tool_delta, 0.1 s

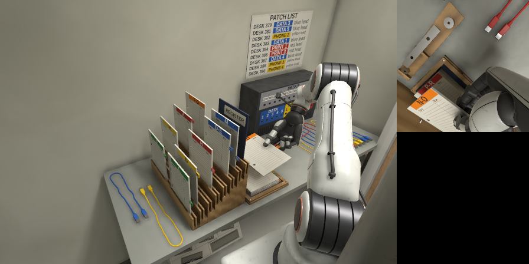R 282 577 813, -76 17 -63, 16 98 8, 0, tips 21 56 176, 33 76 178, 9 77 177, -14 62 80, -31 59 72. Base. Camera 705, -1 53 85, 100 1 0

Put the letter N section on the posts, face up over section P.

R501497502501501501500t504527489i498487495m499487494r500500500l501500500
